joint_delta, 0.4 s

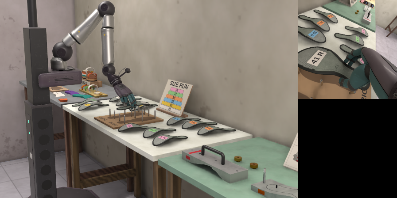R joints 26 47 -20 130 13 -31 47, 336 -314 104, 30 -1 -95, 1 -100 1, 43, tips 16 17 124, 24 76 125, 6 73 125, -10 43 56, -22 42 51. Torso joints 781. Base. Camera -700 -2239 601, 50 84 -21, 86 -51 0

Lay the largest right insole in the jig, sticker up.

R536594536468484430529485t501514498i499491498m499493499r500500500l500500500 B500500500
